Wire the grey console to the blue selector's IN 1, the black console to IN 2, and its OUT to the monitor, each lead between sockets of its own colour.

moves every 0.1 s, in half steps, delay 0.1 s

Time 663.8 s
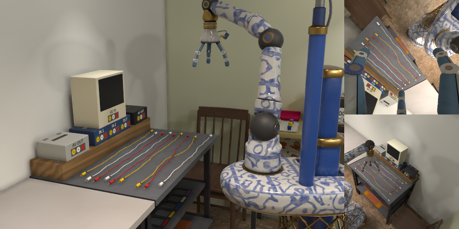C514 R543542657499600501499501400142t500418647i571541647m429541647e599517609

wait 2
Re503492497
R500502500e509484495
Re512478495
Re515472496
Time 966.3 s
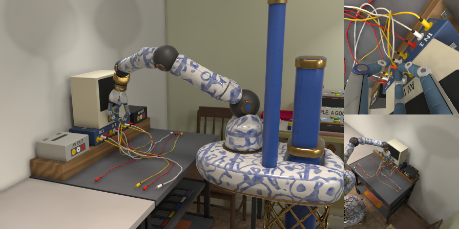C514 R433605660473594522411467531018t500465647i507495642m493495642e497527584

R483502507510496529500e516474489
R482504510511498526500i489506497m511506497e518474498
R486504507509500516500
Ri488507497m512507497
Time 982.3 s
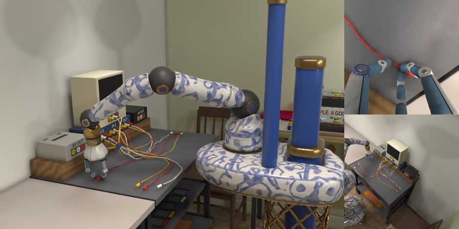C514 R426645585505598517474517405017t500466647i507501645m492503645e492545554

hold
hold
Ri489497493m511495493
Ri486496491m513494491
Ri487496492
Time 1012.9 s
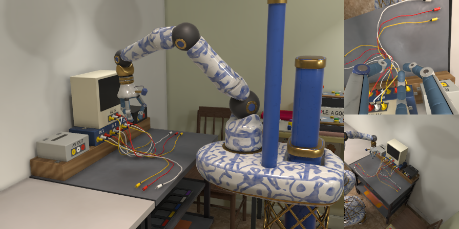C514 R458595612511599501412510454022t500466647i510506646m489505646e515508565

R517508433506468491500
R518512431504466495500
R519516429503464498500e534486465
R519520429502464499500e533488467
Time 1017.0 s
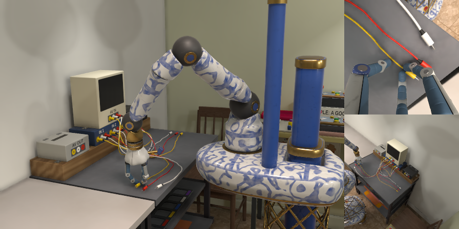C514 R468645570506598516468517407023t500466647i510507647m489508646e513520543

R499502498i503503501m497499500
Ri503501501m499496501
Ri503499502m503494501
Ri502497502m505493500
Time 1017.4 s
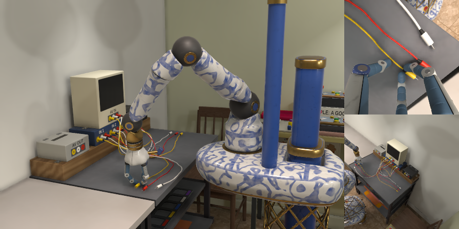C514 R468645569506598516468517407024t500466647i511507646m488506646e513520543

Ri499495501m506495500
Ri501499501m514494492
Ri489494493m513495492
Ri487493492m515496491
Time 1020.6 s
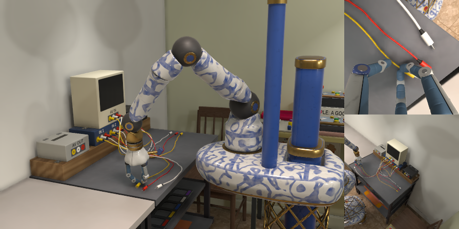C514 R468645569506598516468517407016t500466647i506500643m493501645e513520543

hold
Ri497502497m504501497
Ri502505499m500503498
Ri505506500m496505499
Ri507506501m495505500
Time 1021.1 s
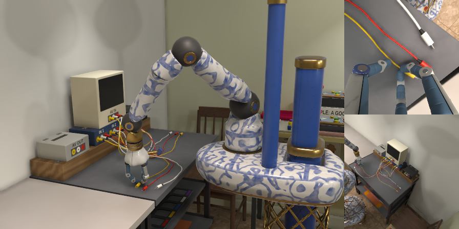C514 R468645569506598516468517407018t500466647i508503642m492504645e513520543

Ri508503503m495502501
Ri502500503m499499502
Ri497498502m501499502
Ri496499501m503499501
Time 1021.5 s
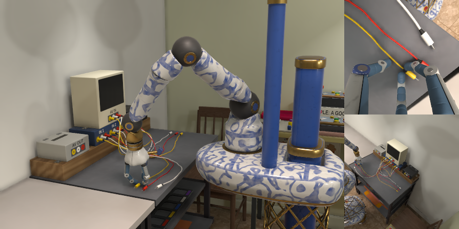C514 R468645569506598516468517407026t500466647i514507645m487506646e513520543

Rm504499501
Rm504500501
Rm504500501
Rm502501501
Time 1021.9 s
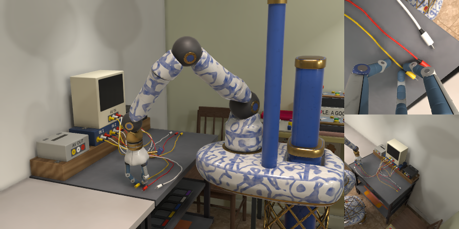C514 R468645569506598516468517407021t500466647i511506646m491504647e513520543

Rm500502500
Ri487493492m500501500
Rm508496495
Ri487493492m512494493
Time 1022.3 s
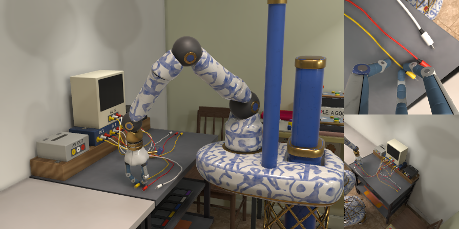C514 R468645569506598516468517407018t500466647i507503644m492504647e513520543

Ri487495491
Ri486497491
Rm510499495
hold
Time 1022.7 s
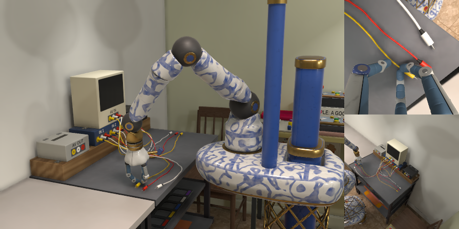C514 R468645569506598516468517407016t500466647i507500643m493500645e513520543

hold
hold
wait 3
R500480500497502502500
R501458502494506502500e520472511
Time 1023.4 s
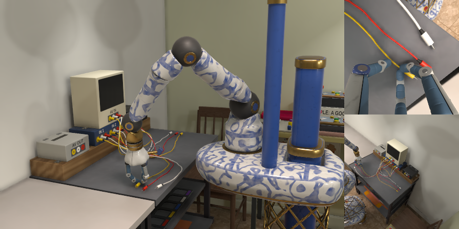C514 R468643569505599516467516407016t500466647i507500643m493500645e514519544

R499452506491516504500
R492454506487524506500
R482458510487530506500
R474464515486534507500
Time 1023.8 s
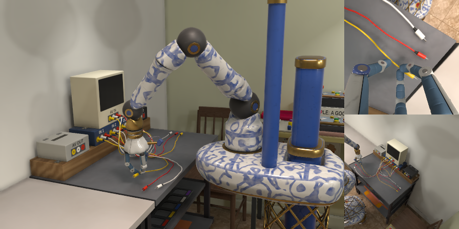C514 R466633571503600507451507413016t500466647i507500643m493500645e518512549

R468472517486534507500
R466478518488534508500
R464480518490534510500
R464482518491534508500e494502509
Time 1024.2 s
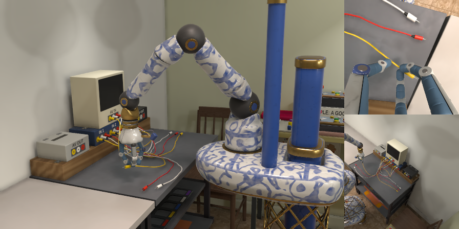C514 R458628574497600497430496429016t500466647i507500642m493500645e517510555

R464482518495536506500
R463484516499536503500
R460484516500536500500
R460486516500538500500
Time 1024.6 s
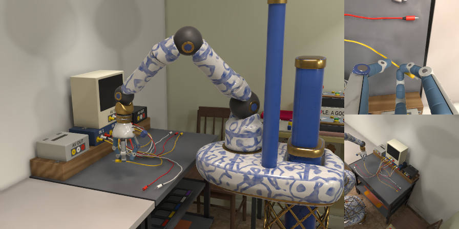C514 R450624578494600496413493451016t500466647i507500642m493500645e514513554

R461486517501538502500
R461486517501536502500
R458488517500536500500
R458490517500538500500e475530493
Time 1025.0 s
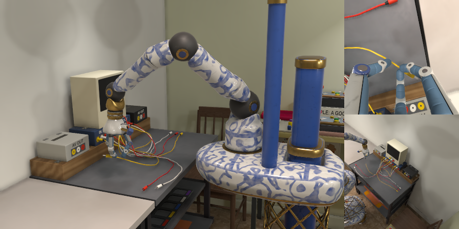C514 R441621581493600498403493478016t500466647i507500642m493500645e509518553

R456490518501538502500e474532494
R454490517499536503500e473532499
R452492519498536501500
R450496520500536500500
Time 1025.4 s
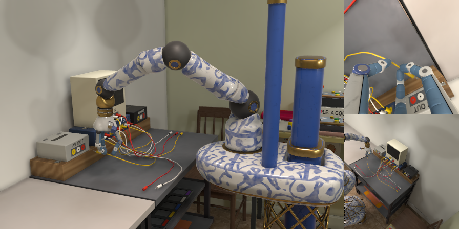C514 R430619586493600500400493507016t500466647i507500642m493500645e503526553

R449502521501532502500
R447508522501526502500
R450516522498514501500
R453524520
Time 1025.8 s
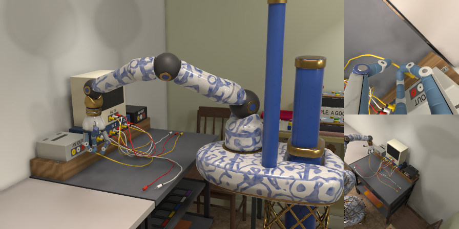C514 R419621590494600502404493526016t500466647i507500642m493500645e495536558

R463522516
R472516512501500502500
R486508507
R497502502
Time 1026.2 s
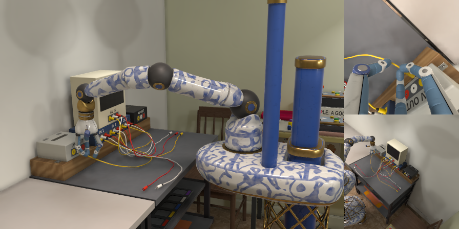C514 R412625593493600502404493526016t500466647i507500642m493500645e490543563

hold
hold
hold
R494500502500502500500
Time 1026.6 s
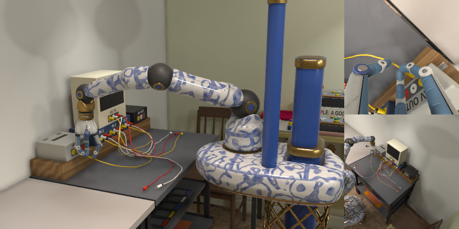C514 R413625593493600502404493526016t500466647i507500642m493500645e491543563

R489500502500504500500
R486502505
R487500506
R489500505
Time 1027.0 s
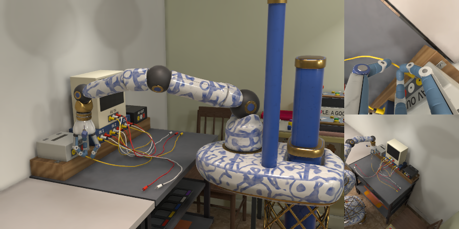C514 R410625594493600502404493528016t500466647i507500642m493500645e489546566

R492500503
hold
hold
hold
hold
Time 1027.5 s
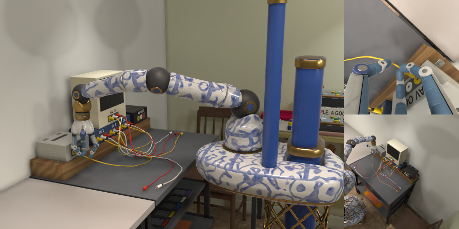C514 R409625594493600502404493528016t500466647i507500642m493500645e489547567

hold
R499496498501504504500
R497492499502508506500
R496492498502508506500
R496494498502506506500
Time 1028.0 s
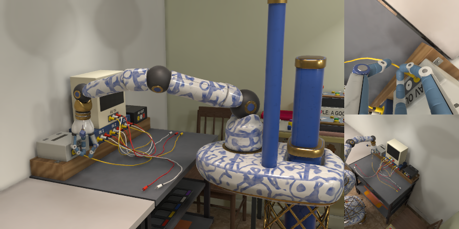C514 R408624594490599503406489532016t500466647i507499642m493500645e490545565

hold
R498498501501502502500
hold
hold
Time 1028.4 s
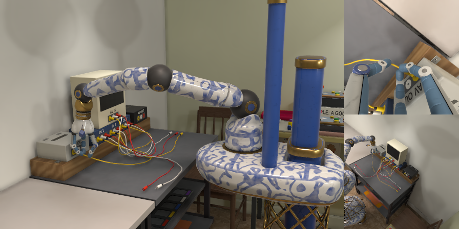C514 R408624594488599504407487533016t500466647i507498642m492499645e490544564

hold
hold
R498498501
R496496501502504503500
R493494500504506509500
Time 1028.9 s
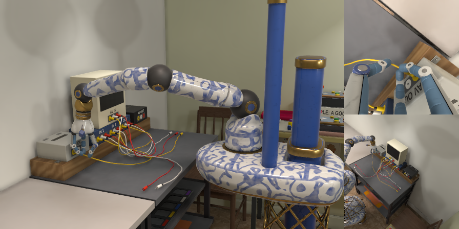C514 R408624594487599505407487534016t500466647i507498642m492499645e490544563

R491494501506506520500e517480464
R488496504511506526500
R486498505513504530500
R484502509513500530500
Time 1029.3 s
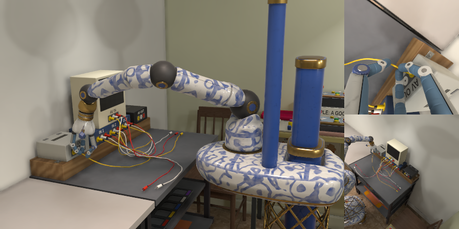C514 R405623594471595512412469536018t500465647i507496641m492497644e494539555

R482502510513500530500
R481502508512500528500i486506495m510506498
R484502509508500519500i488508497
Ri488507496m511508498
